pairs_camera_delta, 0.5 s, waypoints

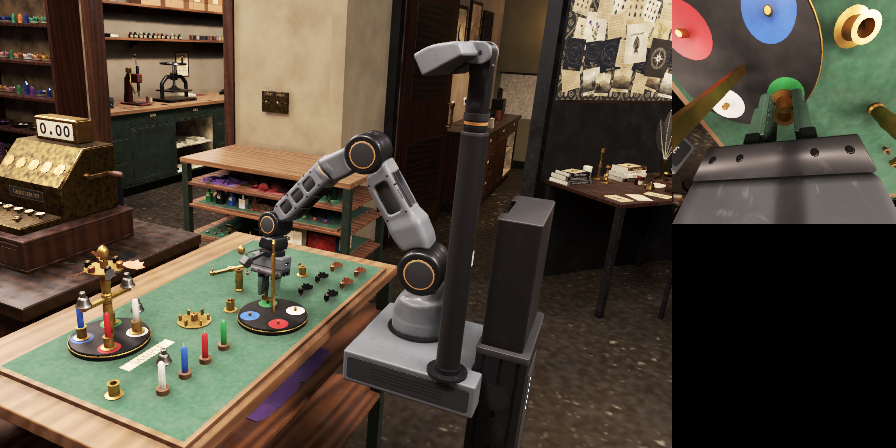R -187 184 1570, -13 98 16, -89 -18 41, 22. Base. Camera 731, 4 -95 -30

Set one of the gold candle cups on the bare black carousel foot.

position x=+0 y=+8 z=+3 rotation rx=+0.5 ry=-0.1 rz=+0.5 grip=-22
